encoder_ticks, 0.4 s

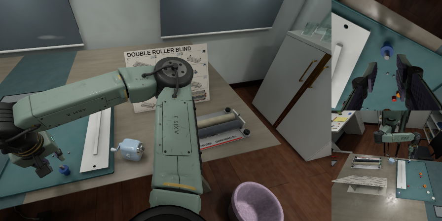R joints 6 102 -83 126 -91 86 -101, 473 368 872, 21 18 -96, -68 74 -1, 30. Torso joints 610. Base. Head 2 45. Camera 238 3 1343, 71 2 -70, 3 -100 0
2118,3211,1108,3487,1007,3023,901,30,610,0,0,2048,2068,2557

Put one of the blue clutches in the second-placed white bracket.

2115,3200,1084,3486,984,3010,905,30,610,0,0,2048,2070,2557
